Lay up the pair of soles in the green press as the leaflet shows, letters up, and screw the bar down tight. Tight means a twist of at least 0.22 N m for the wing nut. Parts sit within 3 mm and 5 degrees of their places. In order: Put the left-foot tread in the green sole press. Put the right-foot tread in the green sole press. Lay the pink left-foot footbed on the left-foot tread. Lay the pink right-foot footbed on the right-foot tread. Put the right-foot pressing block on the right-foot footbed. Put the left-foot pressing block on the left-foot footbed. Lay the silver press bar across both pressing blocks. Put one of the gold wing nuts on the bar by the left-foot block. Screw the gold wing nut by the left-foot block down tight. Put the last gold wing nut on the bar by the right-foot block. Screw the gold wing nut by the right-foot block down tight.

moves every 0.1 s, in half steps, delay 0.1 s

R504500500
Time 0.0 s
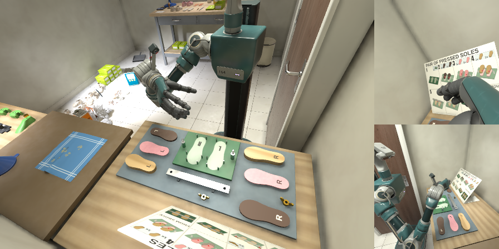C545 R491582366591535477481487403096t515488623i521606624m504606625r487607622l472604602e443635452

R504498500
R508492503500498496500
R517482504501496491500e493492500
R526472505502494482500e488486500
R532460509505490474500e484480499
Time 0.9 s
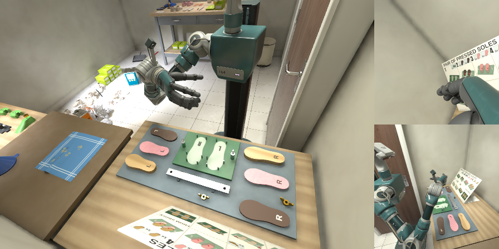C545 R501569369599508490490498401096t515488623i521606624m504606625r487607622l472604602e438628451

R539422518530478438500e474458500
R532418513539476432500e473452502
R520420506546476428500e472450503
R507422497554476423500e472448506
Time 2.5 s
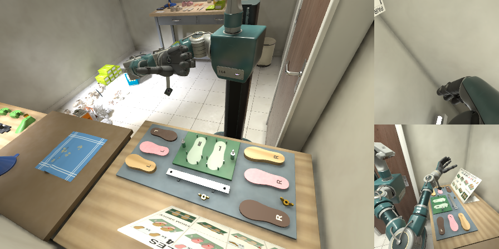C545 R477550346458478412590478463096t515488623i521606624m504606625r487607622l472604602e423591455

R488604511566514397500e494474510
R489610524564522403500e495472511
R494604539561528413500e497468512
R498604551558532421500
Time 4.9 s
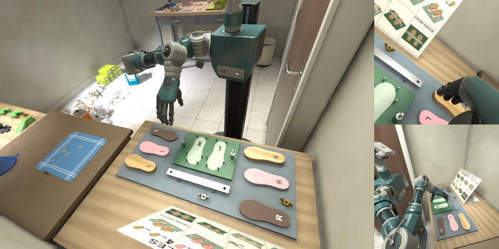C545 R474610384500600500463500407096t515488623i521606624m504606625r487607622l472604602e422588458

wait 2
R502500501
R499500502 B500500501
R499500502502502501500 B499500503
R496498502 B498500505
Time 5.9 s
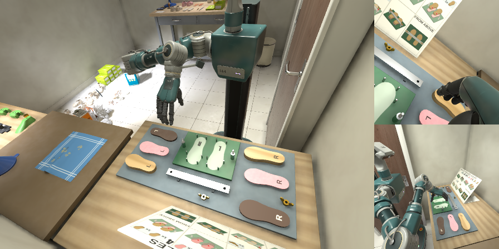C545 R474610384500600500463500407096t515488623i521606624m504606625r487607622l472604602e423588458

R484500506500506500500 B496499514
R481498507500506500500 B495500515
R481498507500506500500 B495499516
R477500507500508500500 B494499517
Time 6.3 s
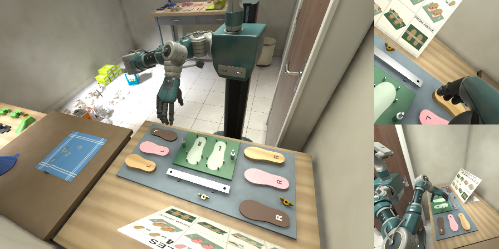C545 R474610384501600500463500407096t515488623i521606624m504606625r487607622l472604602e423588458

R475500510499508502500 B494499519
R472500510499508502500 B493500520
R474498512502508501500 B493499521
R472498510502508501500 B492499522
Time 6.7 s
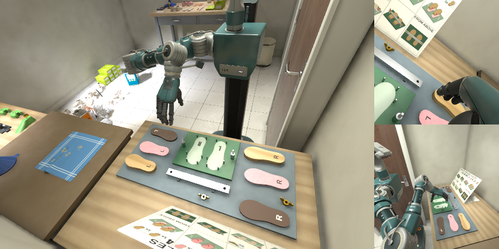C545 R474610384500600500463500407096t515488623i521606624m504606625r487607622l472604602e424588459

R469498511500510500500 B492499523
R466500512500510500500 B492499524
R468500513500510500500 B492499525
R466500512500510500500 B492499526
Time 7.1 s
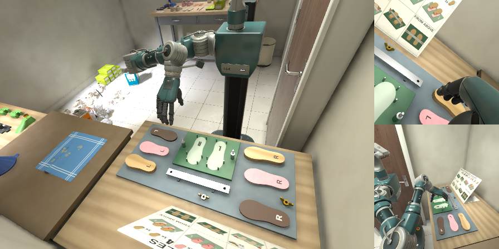C545 R474610384500600500463500407096t515488623i521606624m504606625r487607622l472604602e424588460

R466498512499510502500 B492499526
R466498512499510502500 B492498526
R465500513500510500500 B491498526
R465500513500510500500 B491499526
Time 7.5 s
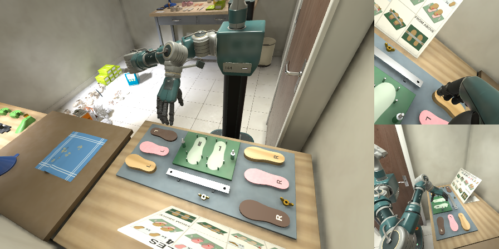C545 R474610383500600500463500407096t515488623i521606624m504606625r487607622l472604602e425587460

R465498513500510500500 B491499526
R466498512499510502500 B491499526
R465498513500510500500 B491499526
R465498513500510500500 B492499525
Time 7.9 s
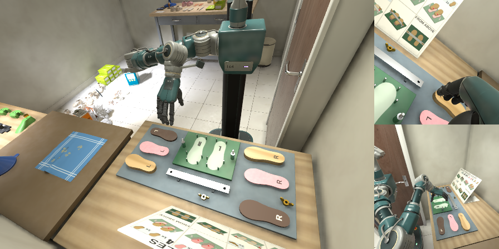C545 R474610384500600500463500407096t515488623i521606624m504606625r487607622l472604602e426587462

R468498513500510500500 B492499524
R469500511501510503500 B492499524
R469500511501510503500 B492499523
R472498510500508500500 B493499522
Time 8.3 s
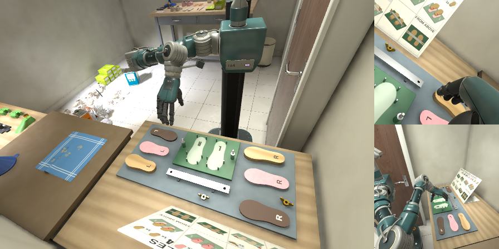C545 R474610384500600500463500407096t515488623i521606624m504606625r487607622l472604602e426586462

R472498510500508500500 B493499521
R472498510500508500500 B494499520
R475498510500508500500 B494499519
R477500509500508500500 B494499518
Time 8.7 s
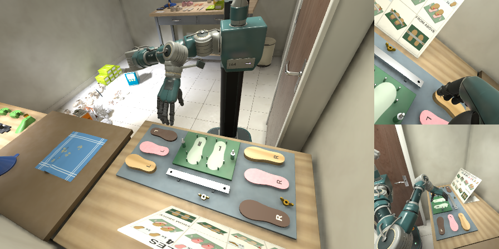C545 R474610383500600500464500407096t515488623i521606624m504606625r487607622l472604602e427585463

R480500509500506500500 B494499517
R483498508499506502500 B495499515
R483498508499506502500 B496500513
R487498506 B496500511
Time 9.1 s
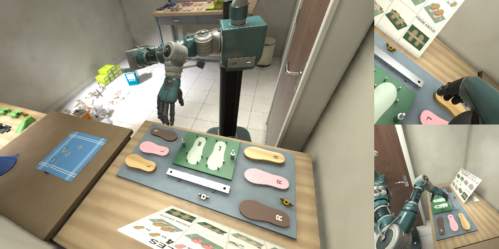C545 R475610383500600500463500407096t515488623i521606624m504606625r487607622l472604602e427584463

R490498505500504500500 B497500510
R490498505 B497499508
R492500505 B498500506
R495500504500502500500 B498500504
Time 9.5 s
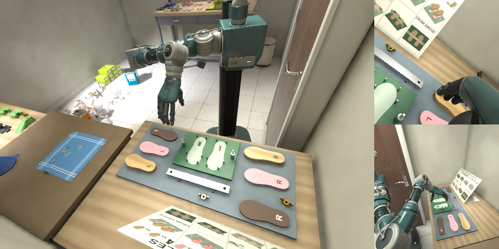C545 R475610383500600500464500407096t515488623i521606624m504606625r487607622l472604602e427584464

B499500503
R501498503
hold
hold
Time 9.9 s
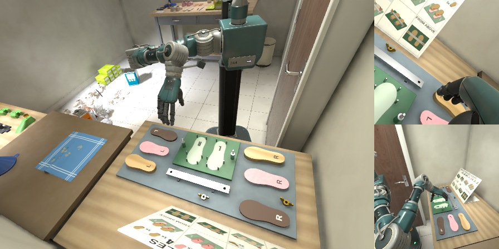C545 R475610383500600500464500407096t515488623i521606624m504606625r487607622l472604602e427583464

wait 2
Rr500498500
Ri501500500m501500500r500475500l501490505
Ri502500500m502500500r501445484l504460505
Ri502500500r502442459l507438483
